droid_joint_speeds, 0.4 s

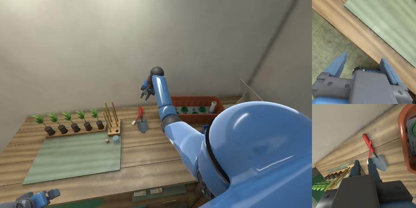R joints 26 47 67 20 -99 30, 697 -431 196, 36 21 -91, -69 -60 -41, 24. L joints 1 0 133 1 -107 -1, 469 221 148, 42 0 -91, 0 -100 0, 94. Torso joints 661. Base. Camera 95 -52 793, 57 -46 -68, -62 -78 0

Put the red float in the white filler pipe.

[0.00, 0.01, -0.01, 0.00, 0.00, 0.00, 0.74, 0.00, 0.01, 0.00, 0.00, -0.02, 0.00, 0.00, -0.014, 0.000, 0.000, 0.000]
